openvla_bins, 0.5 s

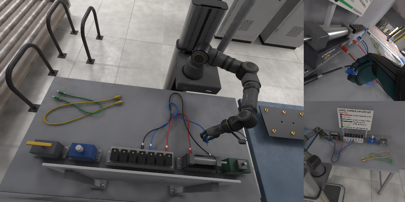R 280 195 800, -12 62 78, -99 -9 -8, 10, tips 12 29 104, 20 51 105, 5 51 104. Base. Camera 825, 11 -51 -85

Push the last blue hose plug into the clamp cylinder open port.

127 135 130 128 128 129 0 128 128 128 128 128 128 128 128 128 128 128 128
